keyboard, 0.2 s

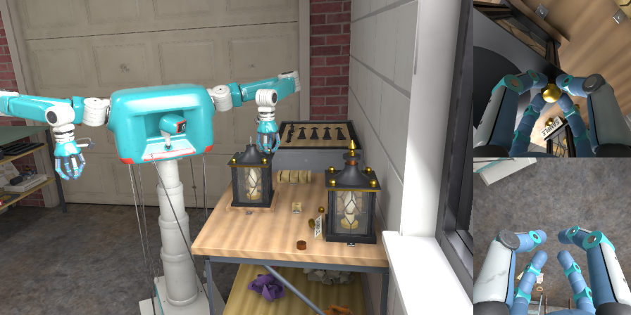R -600 419 1237, 0 100 0, -72 0 -69, 22, tips 0 -18 123, 18 0 124, 0 18 124, -17 0 123. L 106 436 1475, 1 100 1, 33 -1 94, 19, tips 0 15 123, 16 0 123, 0 -18 123, -17 0 122. Base. Camera 645, -2 30 95, 100 6 0

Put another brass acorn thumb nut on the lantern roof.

R> x1 L> r1 s1 q4 z6 thumb 0 4 0 index 5 0 0 middle 0 -5 0 ring -5 0 0
